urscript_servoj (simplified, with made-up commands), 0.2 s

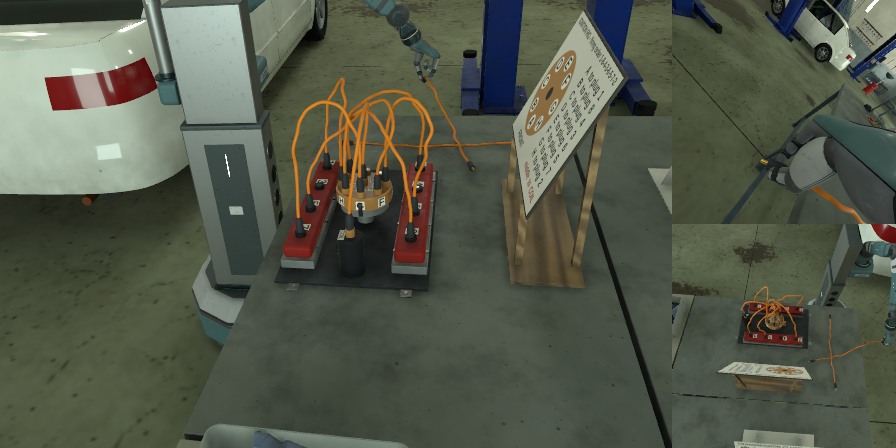R joints 83 44 88 18 3, 154 -636 938, 2 11 -99, 8 -99 -11, 2, tips 17 35 124, 16 59 125, 7 45 63. Torso joints 664. Base. Camera -1843 -622 1660, 83 14 -55, 12 -99 -7
servoj([1.4506, 0.7695, 1.5310, 0.3064, 0.0491])
rq_move(250)
set_thumb([0.017, 0.035, 0.124])
set_index([0.016, 0.059, 0.125])
set_middle([0.007, 0.045, 0.063])
set_torso([0.664])
set_base([0.000, 0.000, 0.0000])

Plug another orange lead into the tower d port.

servoj([1.4576, 0.7282, 1.5644, 0.4241, -0.1658])
rq_move(255)
set_thumb([0.020, 0.067, 0.109])
set_index([0.022, 0.028, 0.109])
set_base([0.000, 0.000, 0.0002])
